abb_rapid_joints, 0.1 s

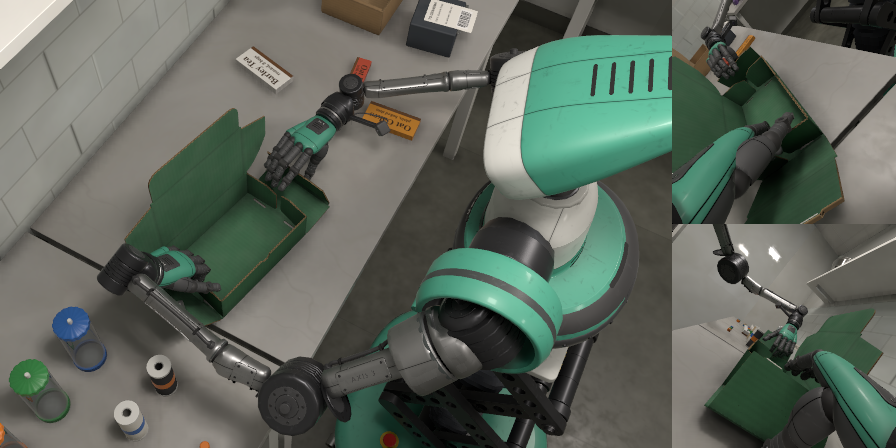R joints 36 44 -50 87 136 -49 -92, 469 -55 59, 11 67 -74, 13 73 67, 96, tips 15 -12 123, 21 106 124, 4 106 125, -13 107 121, -28 104 102. L joints 51 37 -32 68 77 -97 -89, 530 276 63, 8 14 -99, 20 97 15, 0, tips 65 -96 80, 23 -80 105, 5 -84 111, -13 -78 106, -32 -69 91. Torso joints 284. Base. Camera 70 706 1321, 19 -48 -85, -89 -46 6
T_ROB_R: MoveAbsJ [35.6,44.3,-49.8,87.2,135.7,-48.6,-92.3], vmax, fine, tool0;
T_ROB_R: g_MoveTo 96.0;
T_ROB_R: Set_thumb [15.3,-12.4,122.8];
T_ROB_R: Set_index [20.6,105.5,124.2];
T_ROB_R: Set_middle [4.2,106.0,125.1];
T_ROB_R: Set_ring [-12.7,106.8,121.4];
T_ROB_R: Set_little [-28.1,104.2,102.3];
T_ROB_L: MoveAbsJ [51.2,36.7,-31.7,68.4,76.7,-97.3,-88.7], vmax, fine, tool0;
T_ROB_L: g_MoveTo 0.0;
T_ROB_L: Set_thumb [64.8,-95.7,79.7];
T_ROB_L: Set_index [22.8,-80.1,105.0];
T_ROB_L: Set_middle [4.8,-84.0,110.9];
T_ROB_L: Set_ring [-13.4,-78.4,105.6];
T_ROB_L: Set_little [-31.6,-68.9,90.8];
Set_torso [284.2];
Set_base [0.0,0.0,0.0];

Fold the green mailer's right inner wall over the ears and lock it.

T_ROB_R: MoveAbsJ [36.6,42.4,-50.6,86.4,134.3,-47.7,-91.3], vmax, fine, tool0;
T_ROB_R: Set_thumb [15.3,-12.6,122.8];
T_ROB_R: Set_index [20.6,105.6,124.5];
T_ROB_R: Set_middle [3.8,106.6,124.7];
T_ROB_R: Set_ring [-12.5,107.1,121.1];
T_ROB_R: Set_little [-27.9,103.6,102.8];
T_ROB_L: MoveAbsJ [51.5,36.1,-32.8,67.1,75.2,-96.7,-88.4], vmax, fine, tool0;
T_ROB_L: Set_index [22.9,-80.2,105.4];
T_ROB_L: Set_middle [3.8,-86.1,112.3];
T_ROB_L: Set_ring [-13.6,-79.6,106.7];
T_ROB_L: Set_little [-31.6,-69.8,91.6];
Set_base [0.1,0.0,0.0];
